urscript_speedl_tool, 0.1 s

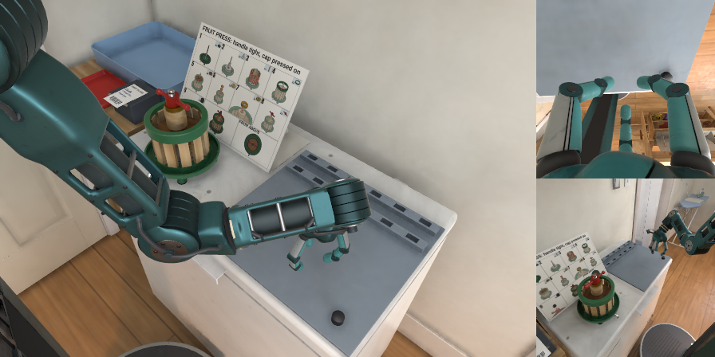R 98 674 464, -3 100 0, 23 1 -97, 48, tips 0 -28 152, 24 14 153, -35 20 153. Base. Camera 789, 1 71 71, 100 -1 0

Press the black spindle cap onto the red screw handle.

speedl(in_tool([0.069, 0.239, 0.090, -0.02, 0.09, 0.09]), a=5)
rq_move(185)
set_thumb([0.000, 0.000, 0.000])
set_index([0.000, 0.000, 0.000])
set_middle([0.031, -0.018, 0.000])
set_base([0.000, 0.000, 0.00])
